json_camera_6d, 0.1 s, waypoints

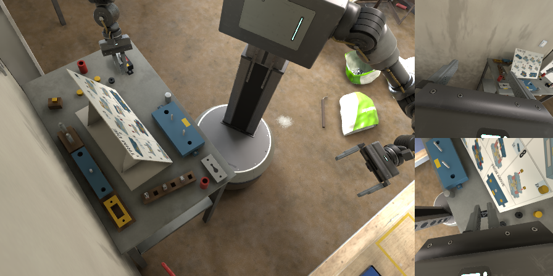R -331 -270 1290, 12 80 58, -92 31 -25, 15. L 423 109 973, -91 40 -9, -41 -86 31, 110. Base. Camera 1231, 9 -44 -90
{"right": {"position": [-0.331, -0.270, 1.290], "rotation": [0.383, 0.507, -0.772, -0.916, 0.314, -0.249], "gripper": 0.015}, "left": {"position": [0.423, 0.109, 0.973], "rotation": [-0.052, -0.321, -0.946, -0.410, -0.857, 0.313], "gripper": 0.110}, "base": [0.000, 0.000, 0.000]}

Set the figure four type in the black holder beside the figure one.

{"right": {"position": [-0.350, -0.335, 1.338], "rotation": [0.490, 0.431, -0.757, -0.848, 0.435, -0.302], "gripper": 0.000}, "left": {"position": [0.423, 0.110, 0.973], "rotation": [-0.053, -0.320, -0.946, -0.410, -0.857, 0.313], "gripper": 0.110}, "base": [0.000, 0.000, 0.000]}
